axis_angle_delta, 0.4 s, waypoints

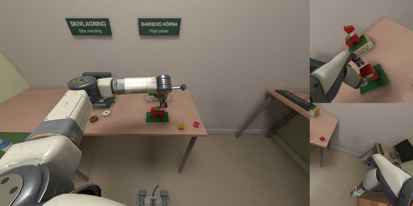R 401 -380 324, 0 0 -100, 100 0 0, 96, tips 15 -12 123, 21 106 124, 4 106 125, -13 107 122, -28 104 102. L 626 196 129, 0 0 -100, -89 -45 0, 43, tips 14 -17 124, 24 -75 125, 6 -75 125, -10 -41 60, -22 -41 54. Base. Head 23 39. Camera 129 34 555, 71 31 -63, 40 -92 0

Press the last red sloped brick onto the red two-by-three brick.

right position: 0.0 0.0 0.0
left position: 0.2 -2.8 2.3; rotation: 0.00 0.00 -1.00 10.5; gripper: 4.4; thumb: 0.0 0.1 0.0; index: 0.0 -0.1 0.0; middle: 0.0 -0.1 0.0; ring: 0.0 0.0 0.3; little: 0.1 0.2 0.4
base: 0.0 0.0 0.0
